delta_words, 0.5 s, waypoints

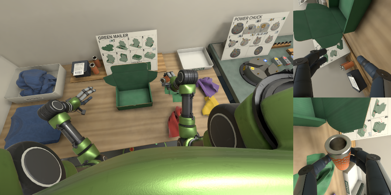R 134 666 448, -29 61 74, -3 -77 63, 32, tips 0 -28 145, 12 19 146, -12 23 146. L -347 659 328, 50 42 76, -46 87 -18, 76, tips 0 47 145, 12 -46 147, -12 -46 146. Base. Camera 1626, 0 91 42, 100 0 0

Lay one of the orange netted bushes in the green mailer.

R left 73 down 11 near 62 tipaway 7 ccw 26 tipright 37 close 15t500524492i500482493m500481494 L right 0 open 1t500500500i500500500m500500500 B500500500
